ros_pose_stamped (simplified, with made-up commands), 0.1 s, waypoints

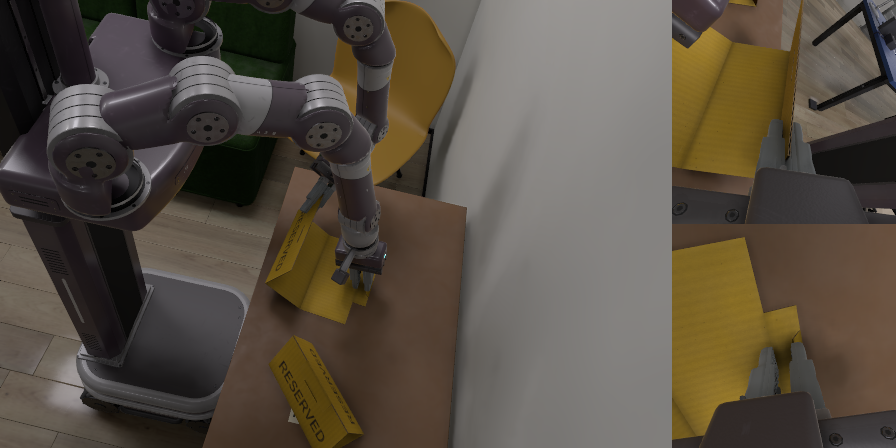R 489 -38 17, 20 -3 -98, 97 -12 20, 15. L 347 57 99, -40 -79 -46, -84 11 53, 5. Base. Camera 410 -709 1083, 0 60 -80, 98 17 13
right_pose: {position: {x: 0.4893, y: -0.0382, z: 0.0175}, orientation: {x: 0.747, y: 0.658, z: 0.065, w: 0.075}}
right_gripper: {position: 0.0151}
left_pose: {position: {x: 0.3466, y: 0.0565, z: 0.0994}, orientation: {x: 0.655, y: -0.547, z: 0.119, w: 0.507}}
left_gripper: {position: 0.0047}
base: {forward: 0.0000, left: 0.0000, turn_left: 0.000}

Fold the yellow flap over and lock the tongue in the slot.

right_pose: {position: {x: 0.4890, y: -0.0387, z: 0.0166}, orientation: {x: 0.748, y: 0.660, z: 0.048, w: 0.054}}
left_pose: {position: {x: 0.3472, y: 0.0563, z: 0.0991}, orientation: {x: 0.655, y: -0.548, z: 0.120, w: 0.506}}
left_gripper: {position: 0.0004}
